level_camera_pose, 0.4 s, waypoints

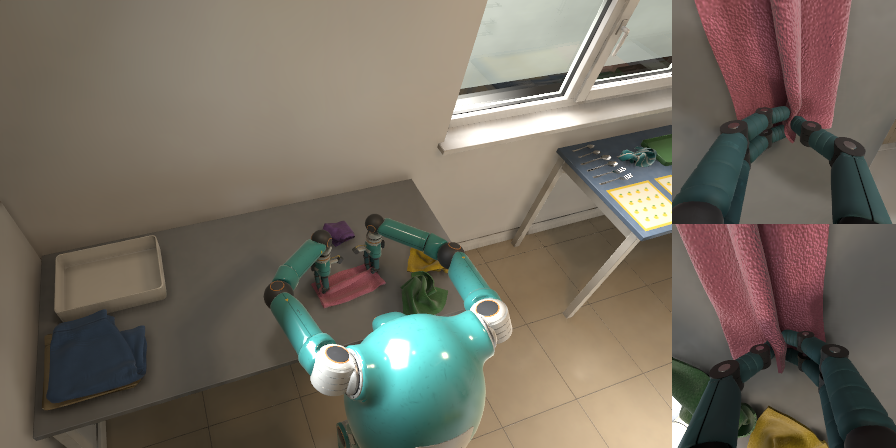R 246 1537 1092, 7 99 -15, -34 17 92, 1, tips 0 -13 147, 12 5 147, -12 5 147. L 52 1532 988, 6 97 -23, 33 -23 -91, 0, tips 0 15 144, 12 -2 145, -12 -2 145. Base. Camera 1567, 5 76 65, 100 -7 0
R562884523507599485466517592001t500500500i500500500m500500500 L513883497506597477533477409000t500500500i500500500m500500500 B500500500

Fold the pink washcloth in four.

R561884524507598483466518592000t500533479i500476486m500476486 Lt500473484i500521488m500519489
